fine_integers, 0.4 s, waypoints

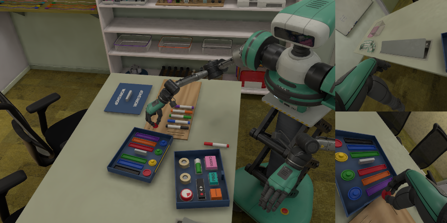R 540 -432 100, -1 0 -100, 90 -44 -1, 6, tips 15 36 124, 24 57 125, 7 57 126, -10 41 57, -22 41 51. L 552 294 246, 1 0 -100, -100 0 -1, 96, tips 15 12 123, 21 -106 124, 4 -106 125, -13 -107 122, -28 -104 102. Base. Camera 1216 642 1196, -45 -63 -63, -78 62 -6
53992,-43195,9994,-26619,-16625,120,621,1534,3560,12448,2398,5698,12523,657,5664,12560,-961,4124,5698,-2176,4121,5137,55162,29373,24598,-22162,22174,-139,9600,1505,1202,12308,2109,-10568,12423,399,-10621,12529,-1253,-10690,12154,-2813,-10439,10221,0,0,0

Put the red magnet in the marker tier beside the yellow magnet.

61484,-36130,9966,-25901,-17676,77,0,1634,4960,11948,2283,5186,12338,557,4964,12260,-1060,4224,5598,-2150,4137,5085,55196,29379,24602,-22222,22213,2,9600,1505,1202,12307,2109,-10567,12423,399,-10621,12530,-1253,-10690,12154,-2813,-10439,10221,50,-2,9
